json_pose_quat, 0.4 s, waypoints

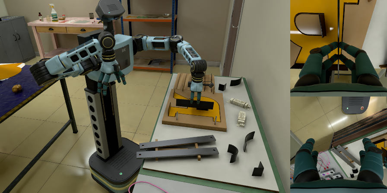R 337 -271 325, 0 0 -100, 0 100 0, 112, tips 19 -66 131, 19 66 131, -19 66 131, -19 -66 131. L 583 131 130, -1 1 -100, 43 -90 -1, 0, tips 19 6 130, 19 -7 131, -19 -7 131, -19 7 130. Base. Camera 1042 -878 794, -55 67 -50, 78 62 -3
{"right": {"position": [0.337, -0.271, 0.325], "rotation": [0.001, 0.000, -1.000, 0.000], "gripper": 0.112, "thumb": [0.019, -0.066, 0.131], "index": [0.019, 0.066, 0.131], "middle": [-0.019, 0.066, 0.131], "ring": [-0.019, -0.066, 0.131]}, "left": {"position": [0.583, 0.131, 0.130], "rotation": [0.005, -0.975, -0.221, 0.006], "gripper": 0.000, "thumb": [0.019, 0.006, 0.130], "index": [0.019, -0.007, 0.131], "middle": [-0.019, -0.007, 0.131], "ring": [-0.019, 0.007, 0.130]}, "base": [0.000, 0.000, 0.000]}

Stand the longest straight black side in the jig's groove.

{"right": {"position": [0.337, -0.271, 0.326]}, "left": {"position": [0.587, 0.128, 0.095], "rotation": [0.000, -0.977, -0.212, 0.002], "thumb": [0.019, -0.005, 0.124], "index": [0.019, 0.011, 0.121], "middle": [-0.019, 0.012, 0.121], "ring": [-0.019, -0.010, 0.121]}}
